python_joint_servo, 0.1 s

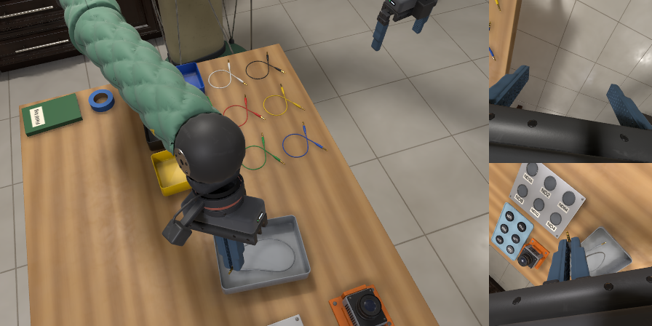R joints 94 29 -85 37 79 -75 -119, 1150 -454 1023, 38 -7 -92, -74 -62 -26, 5. L joints 93 34 -83 90 92 -98 56, 859 124 1008, 0 0 -100, 0 100 0, 110. Torso joints 573. Camera 1346 -541 1634, -47 26 -84, 48 88 0
right.servo_j([1.648, 0.503, -1.476, 0.645, 1.375, -1.314, -2.081])
right.gripper.move(0.005)
left.servo_j([1.623, 0.592, -1.453, 1.565, 1.604, -1.713, 0.978])
left.gripper.move(0.110)
torso.move(0.573)

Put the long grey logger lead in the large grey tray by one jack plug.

right.servo_j([1.625, 0.479, -1.470, 0.645, 1.372, -1.306, -2.167])
right.gripper.move(0.000)
